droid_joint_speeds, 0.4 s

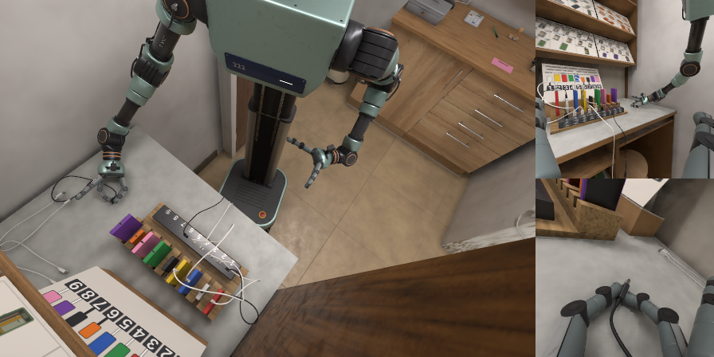R joints -2 30 47 134 -44 -61, 497 -434 879, 85 37 -38, 52 -71 47, 49, tips 0 -12 146, 12 104 128, -12 3 142. L joints -54 22 95 147 -76 -60, 165 169 1047, 56 -80 20, -81 -58 -5, 126, tips 0 96 132, 12 -103 128, -12 -103 128. Torso joints 906. Base. Camera 666 128 1848, -44 -3 -90, -32 94 12

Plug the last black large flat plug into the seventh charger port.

[-0.19, 0.17, 0.52, -0.41, 0.22, 0.62, 0.73, 0.000, 0.000, 0.000, 0.000, 0.000, 0.000, 0.000, 0.000, 0.000, 0.00, 0.00, 0.00, 0.00, 0.00, 0.00, 0.00, 0.000, 0.000, 0.000, 0.000, 0.000, 0.000, 0.000, 0.000, 0.000, 0.000, 0.000, 0.000, 0.000]
